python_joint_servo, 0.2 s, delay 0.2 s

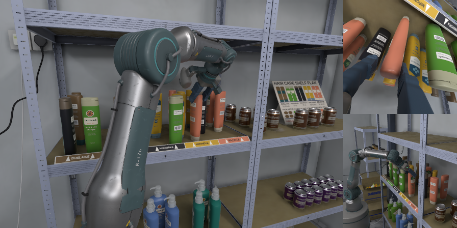R joints 54 11 79 41 74 -72, 485 -368 1212, 67 14 -73, -20 98 1, 52. Torso joints 43. Base. Camera -301 -26 1333, 93 -29 -22, -29 -96 1
arm.servo_j([0.950, 0.197, 1.386, 0.710, 1.284, -1.264])
arm.gripper.move(0.052)
torso.move(0.043)
base.move(0.000, 0.000, 0.000)

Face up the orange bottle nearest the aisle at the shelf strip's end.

arm.servo_j([0.950, 0.199, 1.382, 0.710, 1.289, -1.271])
arm.gripper.move(0.012)
